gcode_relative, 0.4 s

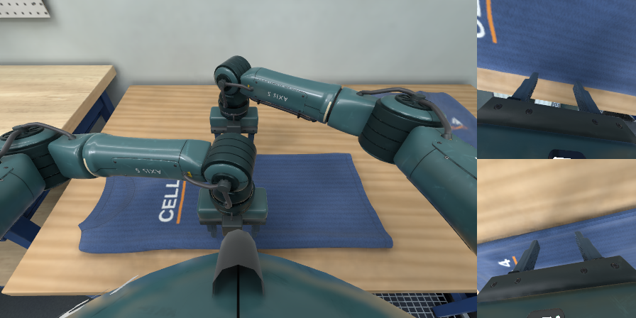R 530 10 854, 0 0 -100, 0 -100 0, 70. L 297 9 855, 0 0 -100, 0 -100 0, 70. Base. Head 0 48. Camera 108 0 1281, 67 0 -74, 0 -100 0

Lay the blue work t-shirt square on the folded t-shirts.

T1 G91 G1 X-4.7 Y0.5 Z-23.3
T2 G91 G1 X1.2 Y0.2 Z-22.6
